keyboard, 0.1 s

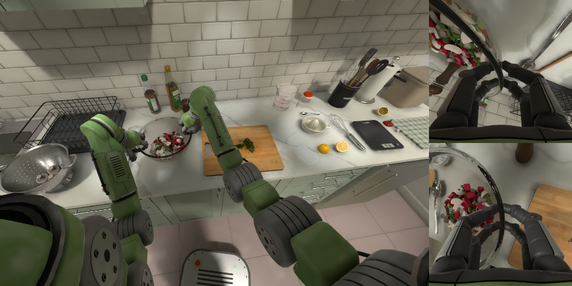R -123 571 536, -34 90 26, 88 21 42, 0, tips 18 -8 146, 18 7 146, -18 8 146, -18 -6 145. L -330 573 439, 1 89 46, -89 22 -41, 0, tips 18 7 145, 18 -7 146, -18 -8 145, -18 6 145. Camera 1620, 0 78 62, 100 0 0

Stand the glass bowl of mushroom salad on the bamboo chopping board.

R> d23 r4 s3 L> d23 r4 s2
